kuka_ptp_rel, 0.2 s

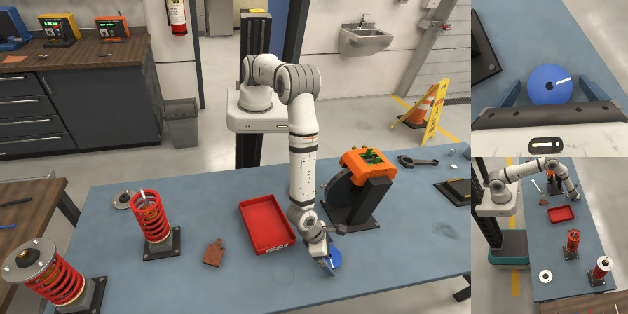R joints -10 69 87 -102 -32 -136, 659 223 759, 15 56 -82, 97 -26 0, 110. Torso joints 583. Base. Camera 1017 -105 1528, -74 1 -67, 1 100 1

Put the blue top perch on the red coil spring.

PTP_REL {A1 0.00, A2 0.03, A3 0.02, A4 0.06, A5 -0.01, A6 -0.07}
GRIP(69.8)
